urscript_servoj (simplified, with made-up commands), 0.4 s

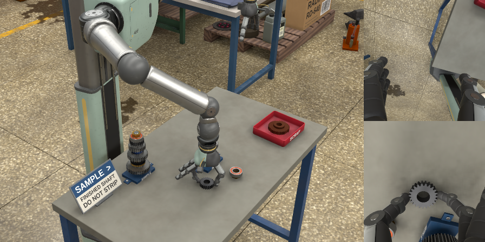R joints 92 41 -126 79 -56 8 -60, 573 -344 840, 0 1 -100, -99 -17 0, 49, tips 0 -36 145, 23 103 129, 0 30 147, -23 103 129. L joints 142 63 -137 113 -83 20 -138, 452 402 1106, -1 0 -100, 0 -100 0, 126, tips 0 76 145, 23 -74 147, 0 -74 147, -23 -74 147. Torso joints 792. Base. Camera 1087 -1655 2048, -35 75 -56, 91 43 0
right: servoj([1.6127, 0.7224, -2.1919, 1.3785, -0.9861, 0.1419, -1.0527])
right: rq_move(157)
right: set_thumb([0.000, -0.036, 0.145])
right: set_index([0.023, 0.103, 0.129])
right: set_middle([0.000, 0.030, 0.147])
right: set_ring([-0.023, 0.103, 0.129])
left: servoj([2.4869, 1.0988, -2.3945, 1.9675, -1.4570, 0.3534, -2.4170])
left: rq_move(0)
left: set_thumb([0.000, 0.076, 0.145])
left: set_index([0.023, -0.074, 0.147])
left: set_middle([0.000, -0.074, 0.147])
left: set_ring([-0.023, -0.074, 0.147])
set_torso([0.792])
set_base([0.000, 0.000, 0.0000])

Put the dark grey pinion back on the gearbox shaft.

right: servoj([1.6127, 0.7225, -2.1916, 1.3791, -0.9866, 0.1416, -1.0516])
right: rq_move(194)
right: set_thumb([0.000, -0.008, 0.137])
right: set_index([0.023, 0.094, 0.136])
right: set_middle([0.000, -0.009, 0.130])
right: set_ring([-0.023, 0.094, 0.136])
set_base([0.000, 0.000, -0.0005])
